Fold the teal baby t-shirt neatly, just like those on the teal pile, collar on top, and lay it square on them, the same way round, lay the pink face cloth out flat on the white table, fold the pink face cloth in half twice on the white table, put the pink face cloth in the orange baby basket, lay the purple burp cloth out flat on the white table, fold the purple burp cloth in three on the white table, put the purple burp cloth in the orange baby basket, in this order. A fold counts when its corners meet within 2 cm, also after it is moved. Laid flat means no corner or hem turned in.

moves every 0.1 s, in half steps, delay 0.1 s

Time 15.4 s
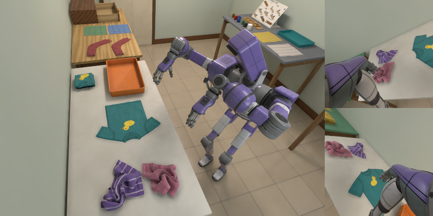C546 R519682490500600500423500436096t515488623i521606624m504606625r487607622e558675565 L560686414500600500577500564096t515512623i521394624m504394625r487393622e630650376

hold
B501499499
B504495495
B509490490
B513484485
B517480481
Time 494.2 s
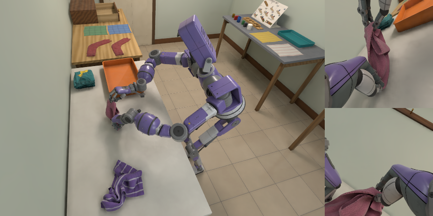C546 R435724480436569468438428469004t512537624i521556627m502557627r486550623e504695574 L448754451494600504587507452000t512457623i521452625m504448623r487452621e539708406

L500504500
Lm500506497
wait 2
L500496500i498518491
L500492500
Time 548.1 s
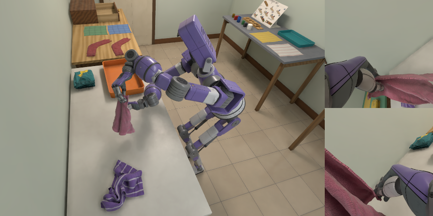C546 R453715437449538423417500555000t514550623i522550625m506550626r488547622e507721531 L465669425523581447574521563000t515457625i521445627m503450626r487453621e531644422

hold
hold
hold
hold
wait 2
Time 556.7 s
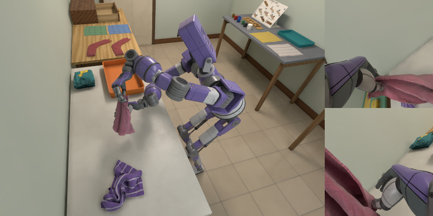C546 R453715437449538423417500555028t515525625i521568626m504568625r487569622e507721531 L465669425523581447574521563000t515457625i521445627m503450626r487453621e531644422

hold
hold
hold
hold
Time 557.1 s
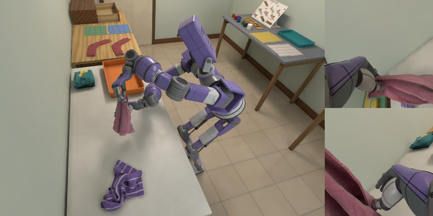C546 R453715437449538423417500555028t515525625i521569626m504568625r487569622e507721531 L465669425523581447574521563000t515457625i521445627m503450626r487453621e531644422

hold
hold
hold
hold
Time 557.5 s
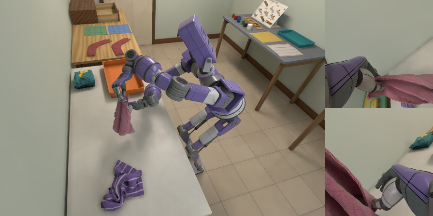C546 R453715437449538423417500555028t515525625i521569626m504568625r487569622e507721531 L465669425523581447574521563000t515457625i521445627m503450626r487453621e531644422

hold
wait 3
R502498501
R505498503500498500500t500494500i500506500m500506500r500506500
R507500507500496500500
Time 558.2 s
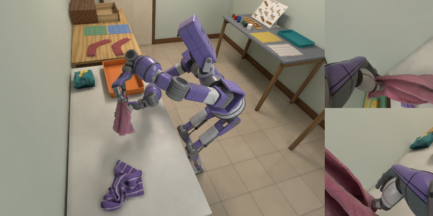C546 R454715437449538423416500555028t515525625i521569626m504568625r487569622e507721531 L465669425523581447574521563000t515457625i521445627m503450626r487453621e531644422

R508502510500494500500
R511500512500492500500
R513500513500490500500
R513500513499490502500
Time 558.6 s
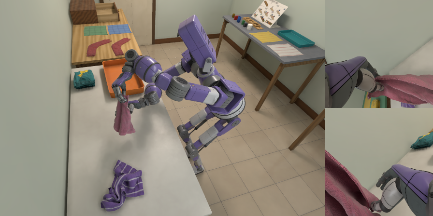C546 R456715439453538420414500551040t514520625i521574626m504574625r487575622e507721534 L464669425523581447574521563000t515457625i521445627m503450626r487453621e531644422

R511500512499492502500
R511500512500492500500e497496527
R513498513500490500500
R511500512500492500500
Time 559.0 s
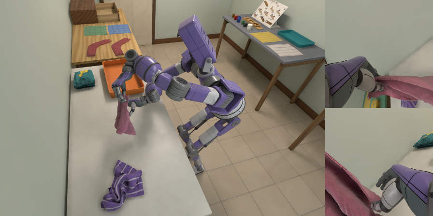C546 R459715442458537417411500545040t514519625i521574626m504574625r487575622e507722540 L465669425523581447574521563000t515457625i521445627m503450626r487453621e531644422

R511500509500494500500
R507500507500494500500
R506500506
R502500504500498500500
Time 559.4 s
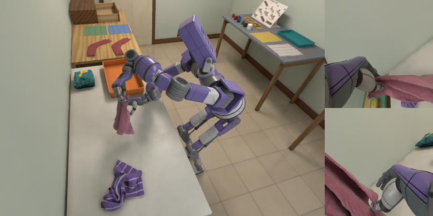C546 R461715444462537415409500541040t514519625i521574626m504574625r487575622e507721544 L465669425523581447574521564000t515457625i521445627m503450626r487453621e531644422

hold
hold
hold
hold
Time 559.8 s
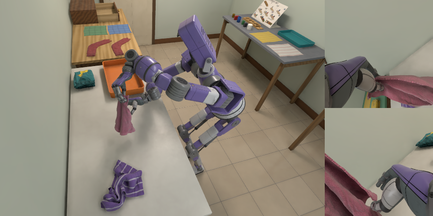C546 R461715444462537415409500541040t514519625i521574626m504574625r487575622e507722545 L465669425523581447574521563000t515457625i521445627m503450626r487453621e531644422

hold
hold
hold
hold
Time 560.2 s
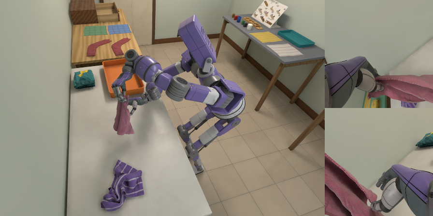C546 R461715444462537415409500541040t514519625i521574626m504574625r487575622e507722545 L465669425523581447574521563000t515457625i521445627m503450626r487453621e531644422

hold
hold
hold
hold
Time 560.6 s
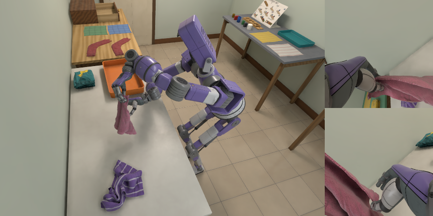C546 R461715444462537415409500541040t514519625i521574626m504574625r487575622e507722545 L465669425523581447574521563000t515457625i521445627m503450626r487453621e531644422

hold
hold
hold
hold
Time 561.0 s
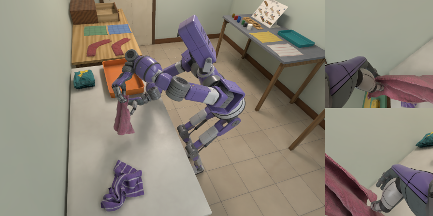C546 R461715444462537415409500541040t514519625i521574626m504574625r487575622e507722545 L465669425523581447574521563000t515457625i521445627m503450626r487453621e531644422

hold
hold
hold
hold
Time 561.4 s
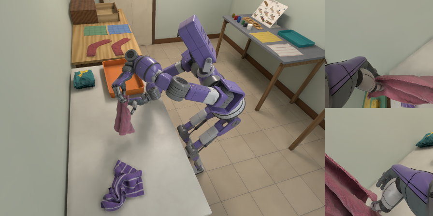C546 R461715444462537415409500541040t514519625i521574626m504574625r487575622e507722545 L465669425523581447574521563000t515457625i521445627m503450626r487453621e531644422

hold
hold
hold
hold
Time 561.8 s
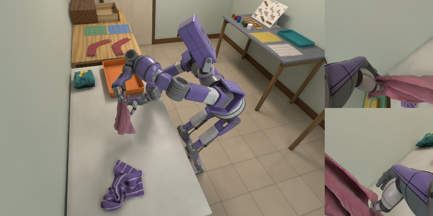C546 R461715444462537415409500541040t514519625i521574626m504574625r487575622e507722545 L465669425523581447574521563000t515457625i521445627m503450626r487453621e531644422

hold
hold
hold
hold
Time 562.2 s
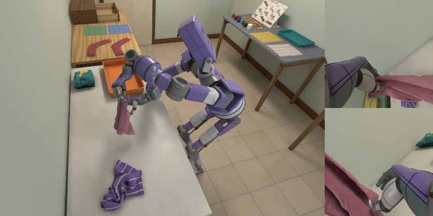C546 R461715444462537415409500541040t514519625i521574626m504574625r487575622e507722545 L465669425523581447574521563000t515457625i521445627m503450626r487453621e531644422

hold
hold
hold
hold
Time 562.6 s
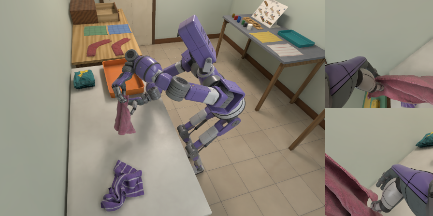C546 R461715444462537415409500541040t514519625i521574626m504574625r487575622e507722545 L465669425523581447574521563000t515457625i521445627m503450626r487453621e531644422

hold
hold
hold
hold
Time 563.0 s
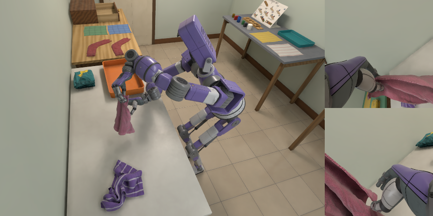C546 R461715444462537415409500541040t514519625i521574626m504574625r487575622e507722545 L465669425523581447574521563000t515457625i521445627m503450626r487453621e531644422

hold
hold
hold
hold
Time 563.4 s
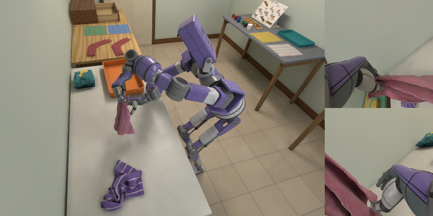C546 R461715444462537415409500541040t514519625i521574626m504574625r487575622e507722545 L465669425523581447574521563000t515457625i521445627m503450626r487453621e531644422

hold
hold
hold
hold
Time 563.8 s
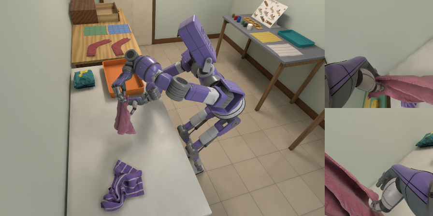C546 R461715444462537415409500541040t514519625i521574626m504574625r487575622e507722545 L465669425523581447574521563000t515457625i521445627m503450626r487453621e531644422

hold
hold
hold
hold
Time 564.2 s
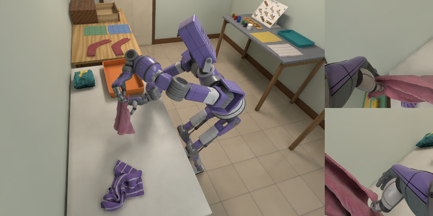C546 R461715444462537415409500541040t514519625i521574626m504574625r487575622e507722545 L465669425523581447574521563000t515457625i521445627m503450626r487453621e531644422

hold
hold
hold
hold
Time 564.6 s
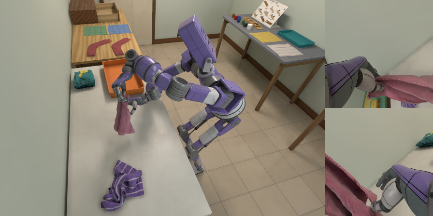C546 R461715444462537415409500541040t514519625i521574626m504574625r487575622e507722545 L465669425523581447574521563000t515457625i521445627m503450626r487453621e531644422

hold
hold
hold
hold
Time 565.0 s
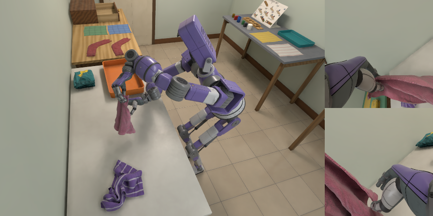C546 R461715444462537415409500541040t514519625i521574626m504574625r487575622e507722545 L465669425523581447574521563000t515457625i521445627m503450626r487453621e531644422

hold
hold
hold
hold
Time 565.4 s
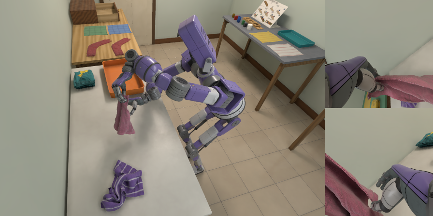C546 R461715444462537415409500541040t514519625i521574626m504574625r487575622e507722545 L465669425523581447574521563000t515457625i521445627m503450626r487453621e531644422

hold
R499498497
R501494496501502498500
R502490494501504498500
R503486492500504500500
R502484489500504500500
